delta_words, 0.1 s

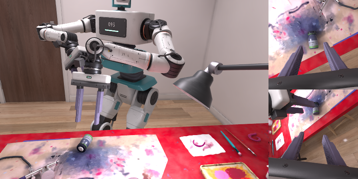R -200 295 739, 40 67 -63, -67 68 30, 52. L -150 357 567, -6 94 -35, -98 0 18, 58. Camera 454, 2 38 93, 100 -5 0

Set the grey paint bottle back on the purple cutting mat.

R right 0 L up 12 away 3 tipaway 0
